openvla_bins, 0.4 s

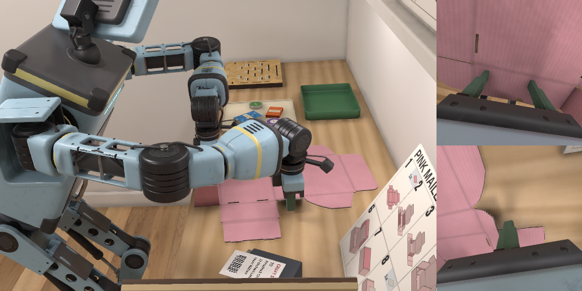R 180 149 1197, 8 81 58, 2 58 -81, 0. L -16 80 1415, 9 87 48, 3 48 -88, 83. Base. Camera 764, -8 -87 -48

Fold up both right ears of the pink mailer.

127 113 141 148 125 127 0 128 128 128 128 128 128 186 128 128 128
